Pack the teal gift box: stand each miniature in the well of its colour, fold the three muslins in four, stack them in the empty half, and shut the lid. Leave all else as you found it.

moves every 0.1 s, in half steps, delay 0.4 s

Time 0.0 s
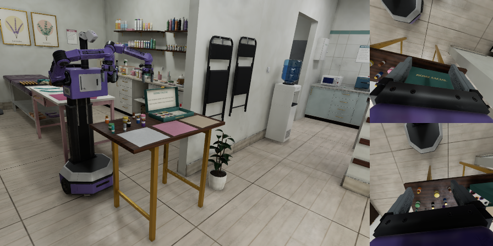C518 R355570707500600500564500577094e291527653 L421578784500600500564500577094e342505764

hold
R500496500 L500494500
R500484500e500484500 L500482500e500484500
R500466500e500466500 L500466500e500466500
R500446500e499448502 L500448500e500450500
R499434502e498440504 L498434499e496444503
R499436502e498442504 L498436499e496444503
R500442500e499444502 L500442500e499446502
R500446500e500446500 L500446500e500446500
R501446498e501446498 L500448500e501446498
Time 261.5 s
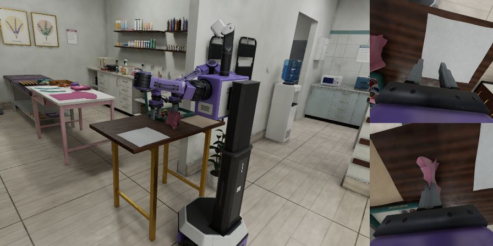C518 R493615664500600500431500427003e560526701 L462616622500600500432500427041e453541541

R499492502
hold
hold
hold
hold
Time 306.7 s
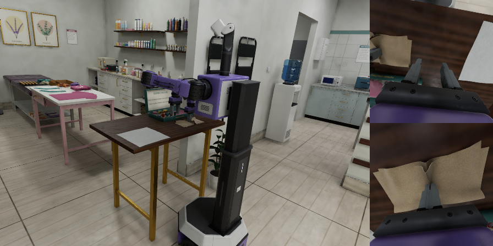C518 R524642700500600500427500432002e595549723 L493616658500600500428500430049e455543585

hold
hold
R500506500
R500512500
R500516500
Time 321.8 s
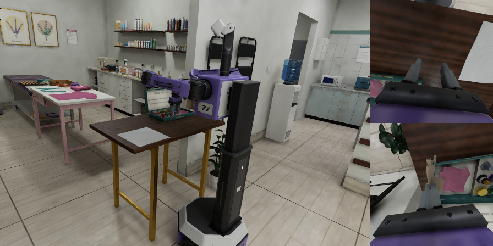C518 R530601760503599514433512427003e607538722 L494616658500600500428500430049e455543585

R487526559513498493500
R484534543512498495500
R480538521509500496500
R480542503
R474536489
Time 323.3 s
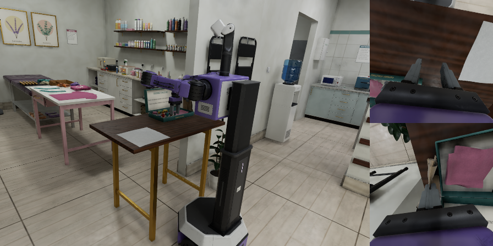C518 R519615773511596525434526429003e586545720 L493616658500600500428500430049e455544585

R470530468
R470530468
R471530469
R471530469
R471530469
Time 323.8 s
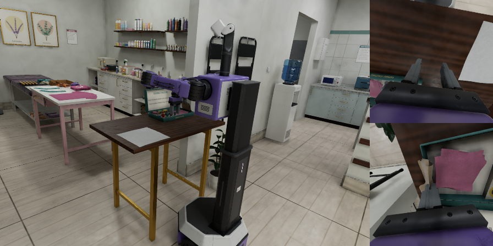C518 R512620767512596526435527429003e581547719 L494616658500600500428500430049e455544585

R471528469501500498500
R471526469
R473524470e474516489
R475522471e482518488
R477520474503500499500
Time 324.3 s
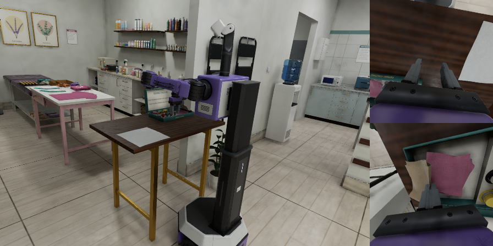C518 R506626760512596526435527429003e575550716 L494616658500600500428500430049e455544585

R476518473
R477520474
R476520473
R480516478
R483512482
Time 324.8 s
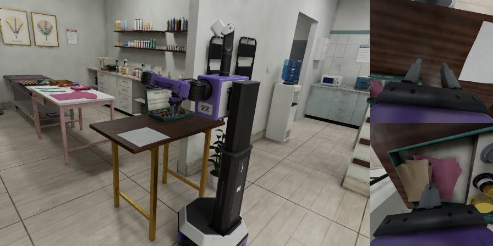C518 R501631754513596526435528430003e570553714 L493616658500600500428500430049e455544585

R490508490
hold
R498502499501500498500
hold
hold
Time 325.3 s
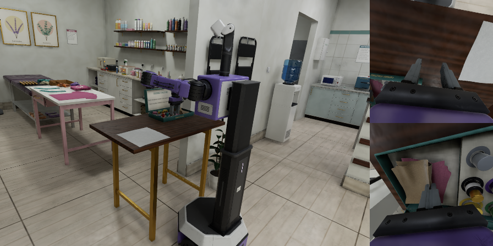C518 R497634750513595527435529430003e566555711 L493616658500600500428500430049e455544585

hold
R497502496
R495506493503500499500
R490510488505500496500
R489512487
R489512487505500496500
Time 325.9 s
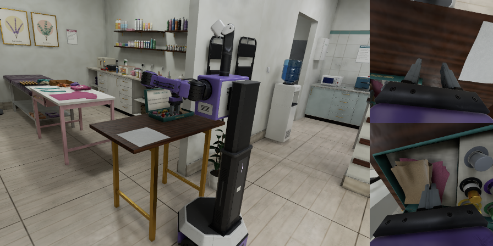C518 R496635749514595527435529430003e564555710 L493616658500600500428500430049e455544585

R490510490505500496511
R493508492
R497504496
hold
R500500500500500500508
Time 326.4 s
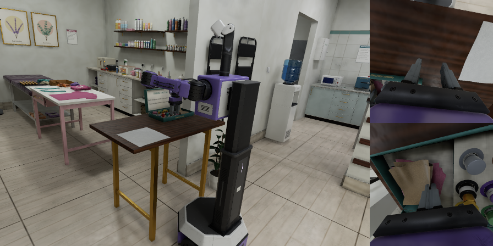C518 R494637747516594529436532431003e562557708 L493616658500600500428500430049e455544585

R500498500
R499496497
R498490495
R495482493
R492474489
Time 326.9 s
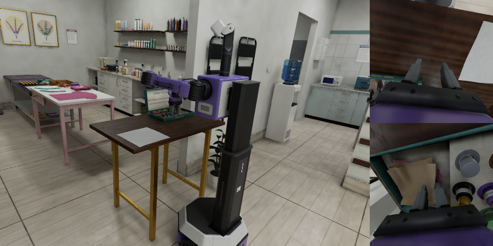C518 R494638746517594531436534431022e560557706 L493616658500600500428500430049e455544585

R490468485
R492464485499500502500e510484507
R499462486498500504503e515478515
R507458490492500507500e534474525
R519454494487500511504
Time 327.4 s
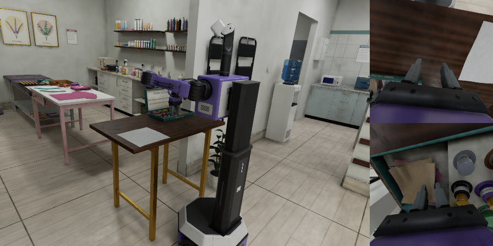C518 R493636745517594531436534431022e560556707 L493616658500600500428500430049e455544585

R528448495483500516500
R534442496479500518503
R537438495478500520500
R537438495477500522500
R534442496479500518500
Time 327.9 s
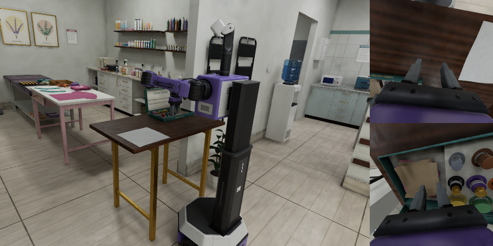C518 R493628743514595528435530430028e564551710 L493616658500600500428500430049e455543585

R530450495480500516503
R522462496484500512500e549494515
R514472499489500508500e534498509
R508484498e518504505
R504492500496500503500e510500503
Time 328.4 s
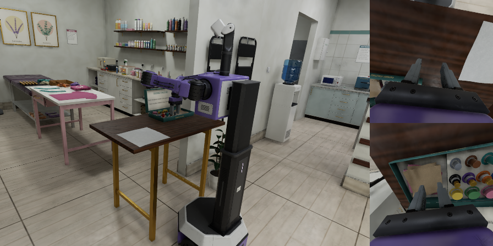C518 R500615742500599514433510427031e581543718 L493616658500600500428500430049e455543585

Re504502502
hold
hold
hold
R498500490 L494500494
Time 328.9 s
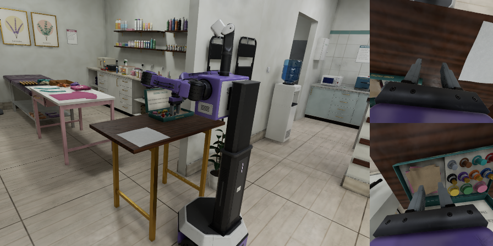C518 R503610742494600506432500426034e588542720 L493616658500600500428500430049e455543585

R501502478 L490502488500502500500
R501502460 L482504479
R502502442 L477506472500504500500
R502504420 L467506464e487508457
R503506402 L462508457500504500497e486512450
R503508384 L455508449500506500500e486514438
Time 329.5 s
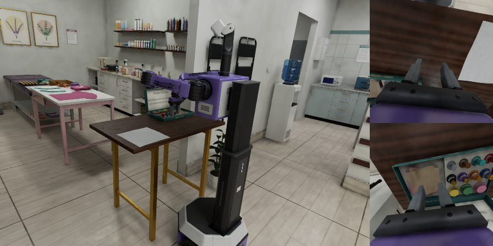C518 R503610740493600506432500426034e588542721 L493616657500600500428500430049e454544584

R500508373 L449510443500506500500e485516426
R498510368e477488492 L444512436500508500500
R495512366e467488489 L441512432498508499497
R489514365498504499500e454490484 L439512431498508499500
R486516365496510498500e442488478 L439512431498506499500
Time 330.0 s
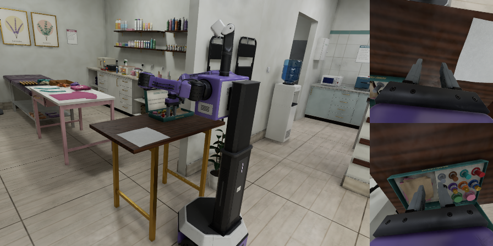C518 R504611724493600506432500426034e590539721 L486617650500600501426500432046e452545575

R481520365497512496500e431490472 L439512431499506502500
R478522368496514495500e423492466 L438514430499508502497
R473524368495514497500e418496458 L438514430499508502500
R472524369495514497500e416500453 L438514430500508500500
R472524369496514498500e416500446 L438512430500508500500
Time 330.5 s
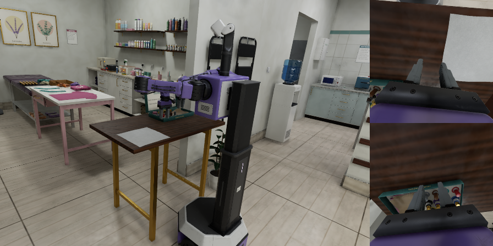C518 R502614697494600506431500428034e583537718 L474619636501600500423501436043e450548557

R471524369496514498500e415502439 L439512431500508500497
R471524369496514498500e418506433 L440512434
R470524370495514497500e421510428 L444512436499506502500
R474522375495512497500e428512427 L447510442499506502500
R476522385496512498500e438514430 L453510448498506499500
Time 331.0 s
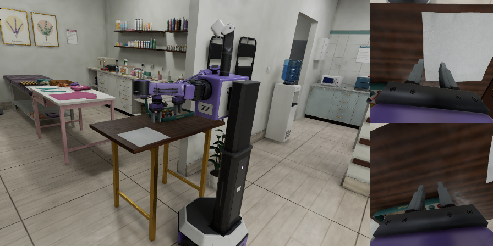C518 R497618670497600504424500435034e566536709 L462622622500600501419501441040e453551540

R479518400496510498500e448514436 L460508456498506499500
R483514418497508501500e459516446 L468506462500504500497
R486510441497506501500 L475504471
R490508459497504501500 L482502479500502500500
R494504477 L490502488
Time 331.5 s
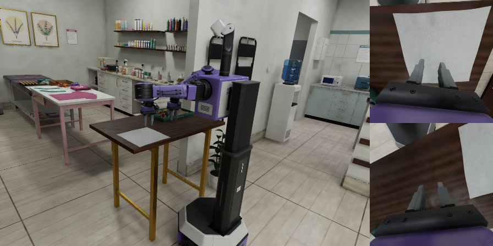C518 R491623643500600502418501443034e550537694 L450625609500600501417500445037e458552527

R497502489
L498500499
hold
hold
hold
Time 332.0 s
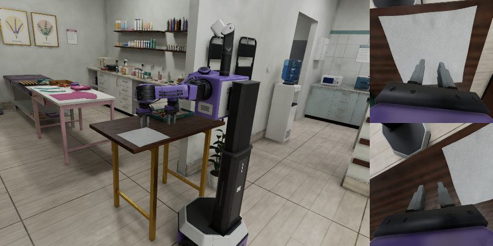C518 R489626631500600500415500447034e544540686 L445626603500600501415501447034e461553522

hold
B500500505
B500500518
L501500498 B500500537
R500500496 L500500496 B500500553
B500500562
L500500496 B500500562
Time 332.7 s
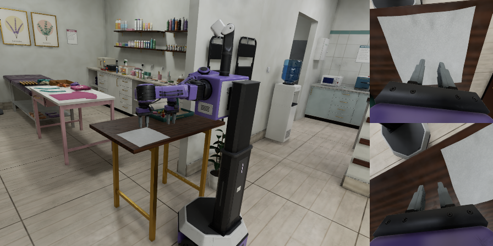C518 R488626630500600500416500446034e543540686 L444626602500600500416501446034e461553522

B500500555
B500500541
B500500523
L500500504
R500500504
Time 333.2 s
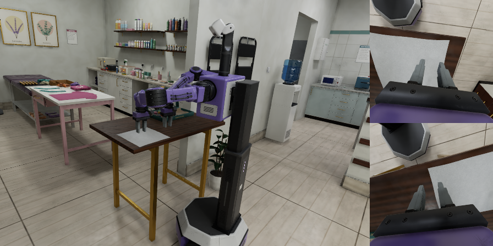C518 R483626611500600500428500431034e527540678 L445626575500600501428501431034e476553502

L500500504
hold
hold
hold
R503510499 L504510497
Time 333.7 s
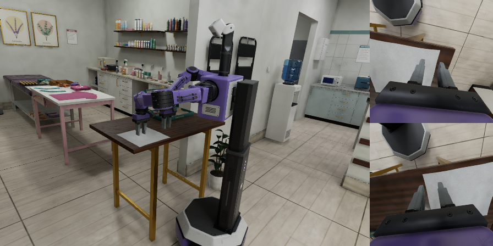C518 R482626606500600500432500426034e521540673 L447626568500600501432501427034e483553494

R506524497500500500503 L507522495500500500503
R511544492 L512544490
R513558489e493530487 L514558487
R510562490e493536487 L511564488
R508560493e494538490 L509560491499500502500
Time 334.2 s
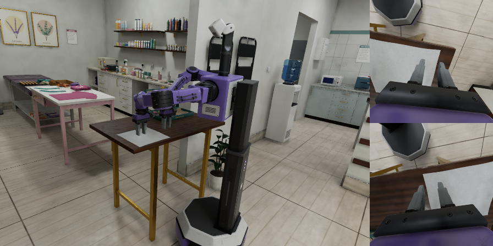C518 R482626606500600500432500427034e521540674 L447626568500600500432501427034e483553495

R504550497 L505550496
R503540499 L504540497
R502528501 L503528499
R500518500 L500518500
R500512500 L500512500
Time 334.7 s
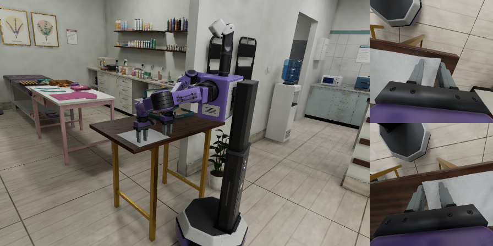C518 R484638604500600500432500427037e520546671 L449638566500600500432500427037e483555494

R500510500 L500510500
hold
hold
R500504500
hold
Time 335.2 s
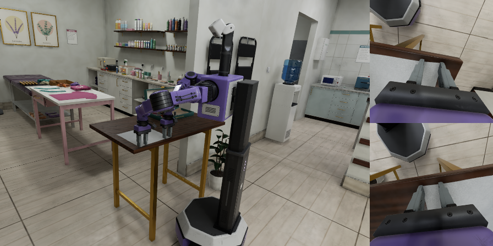C518 R484643604500600500432500427037e519549670 L449643566500600500432500427037e482556496

hold
R498504499500500500494 L502504501500498500494
R497504496500500500490 L503504504500498500490
R496504495 L504504505
R496504495500500500490 L504504505498500499491
R494504494 L506504506
R496504495501498498495 L504504505498500499494
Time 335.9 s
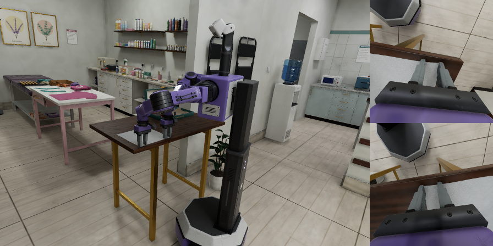C518 R484643604500600500432500427027e519549670 L450643566500600500432500426027e482556496

R494504494 L504504505
R496504495501500498493 L504504505500500500494
R494504494500500500493 L506504506500500500494
R496504495 L504504505
hold
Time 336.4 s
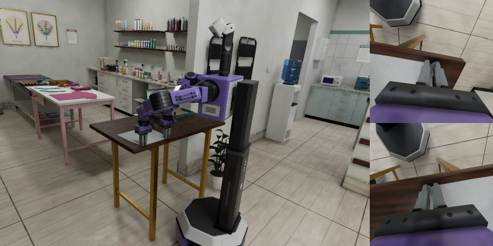C518 R483643603500600500432500426013e519549669 L451643567500600500433500426013e481556496

hold
R498504499498500499495 L502504501500500500495
hold
hold
hold
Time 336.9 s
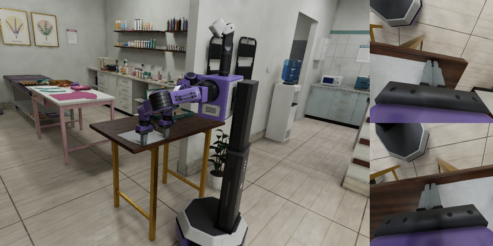C518 R482643602500600500433500426003e519550667 L451643568500600500432500426004e481556497

R498498504 L498498504
R494490508 L494490508
R488478514e502490513 L488478514
R485464519e504484518 L484464521
R481452526e506478523 L481452526
R479442532e506474526 L479442532
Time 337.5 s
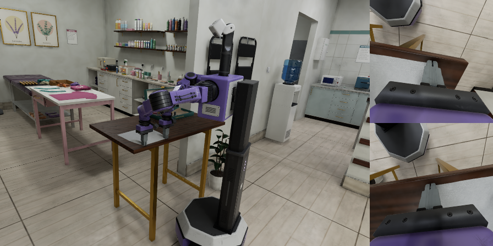C518 R482643602500600500433500426002e519550667 L452643568499600500432500426002e481556497

R474436536e508468527 L475436534
R474432536e509466525 L471432537
R473432538e511466526 L471432537
R476430537e510468524 L473430538
R477430538e512468524 L476430537
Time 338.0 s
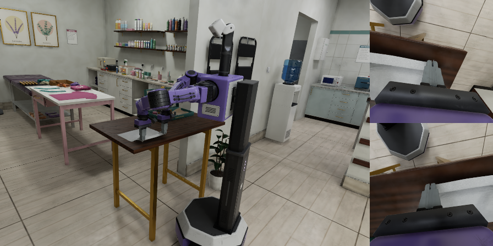C518 R478635607500600499433499426002e520547671 L448635573499600500432500426002e479554499

R480428537e513468523 L480428537
R488428535e514464521 L487426534
R494426533e516466525 L494426533
R503426529 L503426529
R508428527 L508428527
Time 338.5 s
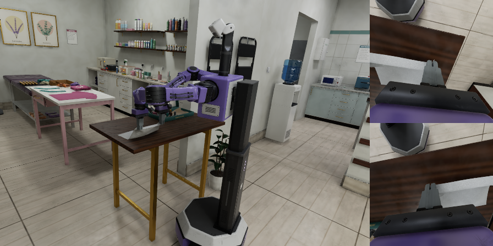C518 R473620614500600499433499426002e522540677 L442620581500600500432500426002e475550504

R515428524 L515428524
R519430524e523460521 L517430523e495478513
R522430523e524462522 L520430522e495478513
R524430522e526464523 L523430521e495478513
R529434522e528464524 L529434522
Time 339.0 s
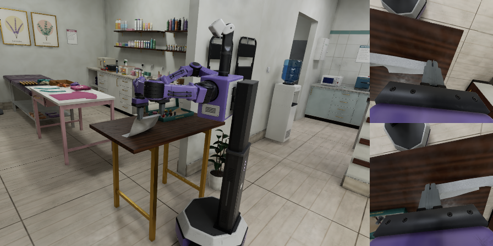C518 R472605620500600499433499426002e526532682 L442605587499600500432500426002e472545508

R532440524e531464526 L533440522
R541450524e532468529 L541448524
R545456526e536470531 L545456526
R551466527e537476533 L549466526
R551472527e538478534 L551474527
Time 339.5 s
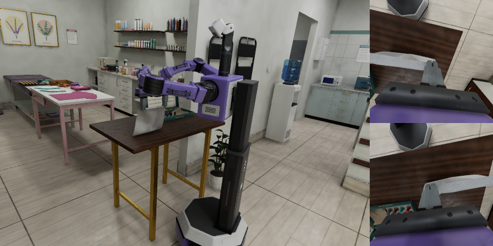C518 R477591625500600499433499426002e531524688 L446591591500600500432500426002e471540511

R550476525501500498500e538480531 L550476525
R547480523e535484528 L547480523
R538484518e529488522 L538484518
R529488513e520494518 L529488513
Re512494511
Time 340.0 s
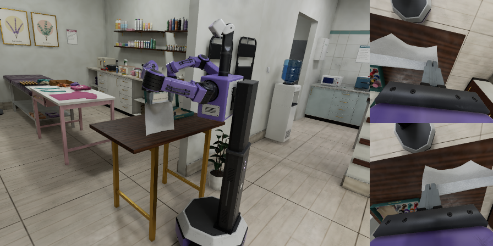C518 R487583630499600499433499426002e539518695 L456583597499600500432500426002e470535514

R507496504
hold
hold
hold
R502500501
